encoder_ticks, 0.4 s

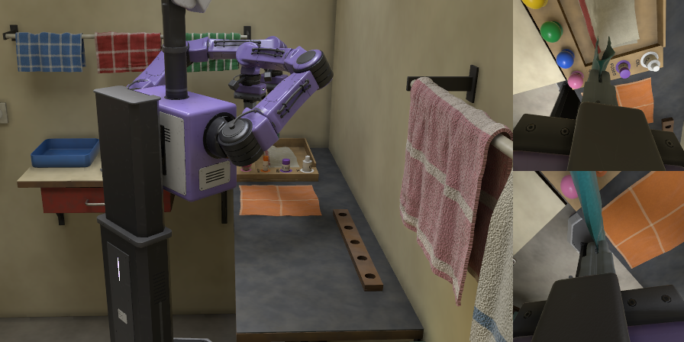R joints 124 10 82 95 -25 -103 93, 386 61 232, 0 0 -100, 36 -93 0, 2. L joints 121 26 69 78 -27 -110 103, 559 126 230, 0 0 -100, 36 -93 0, 2. Torso joints 676. Base. Camera -894 -1309 735, 65 68 -34, 72 -69 1
3458,2160,2977,3134,1768,873,3104,2,3423,2347,2836,2932,1744,794,3221,2,676,0,0,2048

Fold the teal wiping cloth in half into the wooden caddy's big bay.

3458,2160,2977,3135,1768,873,3104,0,3423,2347,2836,2932,1744,794,3221,0,676,0,0,2048
